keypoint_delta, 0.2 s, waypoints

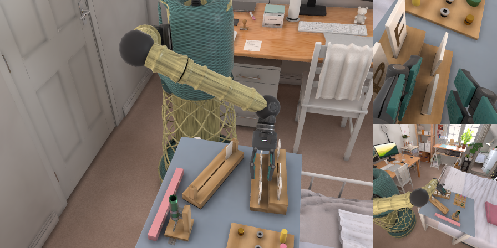R 214 912 799, -12 76 -64, -98 0 19, 44. Camera 1839, -3 64 76, 100 5 0

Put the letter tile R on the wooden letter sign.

R499500499458500509545500492
